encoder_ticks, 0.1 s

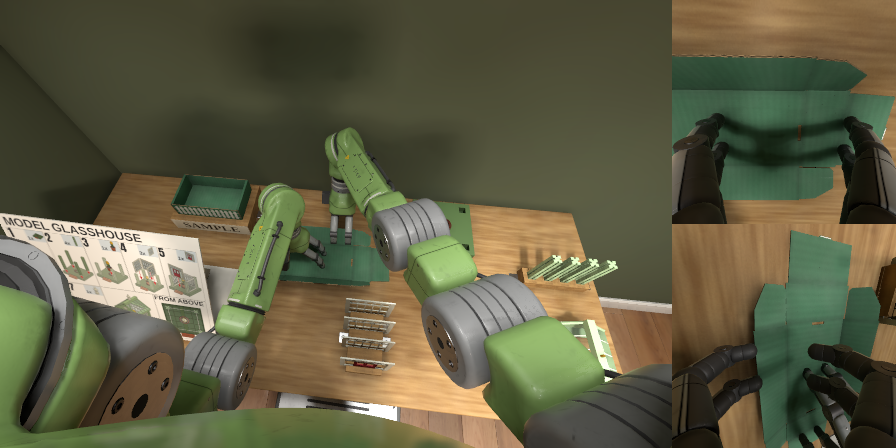R joints -27 47 10 21 145 124 -21, 493 50 810, -40 -3 -92, -91 -7 40, 50, tips 19 -34 134, 18 32 131, -18 32 131, -18 -32 131. L joints -6 -29 58 69 41 -120 -41, 419 166 793, 0 0 -100, -4 100 0, 126, tips 18 74 147, 18 -74 146, -18 -75 146, -18 74 147. Torso joints 732. Base. Head 8 60. Camera 97 10 1562, 49 7 -87, 14 -99 0
1746,2582,2160,2285,3703,3458,1807,50,19,-34,134,18,32,131,-18,32,131,-18,-32,131,1985,1723,2703,2829,2514,677,1584,126,18,74,147,18,-74,146,-18,-75,146,-18,74,147,732,0,0,2048,2139,2731

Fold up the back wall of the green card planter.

1745,2556,2192,2288,3693,3487,1795,34,18,-23,131,18,31,130,-18,32,131,-18,-31,131,1970,1732,2687,2818,2482,694,1599,118,18,72,147,18,-68,149,-18,-71,148,-18,73,147,731,0,0,2048,2139,2729
